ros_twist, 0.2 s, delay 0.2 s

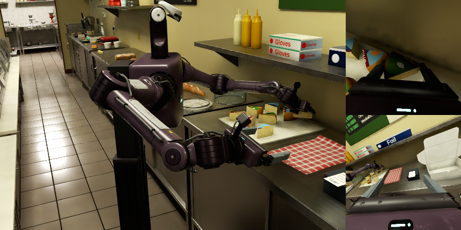R 424 -534 304, 72 67 -18, 62 -74 -27, 110. L 724 353 94, 54 64 -55, 76 -65 0, 93. Base. Camera 297 -1407 688, -13 94 -33, 99 13 -5

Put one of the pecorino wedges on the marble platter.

right_twist: {linear: {x: -0.002, y: 0.002, z: 0.001}, angular: {x: 0.00, y: 0.00, z: 0.00}}
right_gripper: {position: 0.110}
left_twist: {linear: {x: -0.202, y: 0.112, z: 0.016}, angular: {x: 0.01, y: -0.01, z: 0.05}}
left_gripper: {position: 0.085}
cmd_vel: {linear: {x: 0.000, y: 0.000}, angular: {z: 0.00}}
